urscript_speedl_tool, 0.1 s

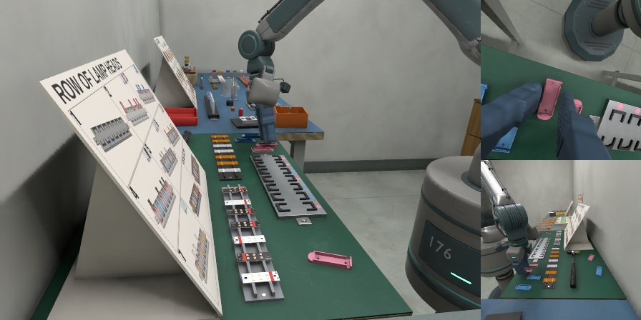R 87 284 927, 17 97 -20, 16 -22 -96, 27. Base. Camera 310, 1 35 94, 100 -2 0

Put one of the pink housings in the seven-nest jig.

speedl(in_tool([-0.008, -0.006, 0.036, 0.00, 0.00, 0.00]), a=5)
rq_move(180)
set_base([0.000, 0.000, 0.00])
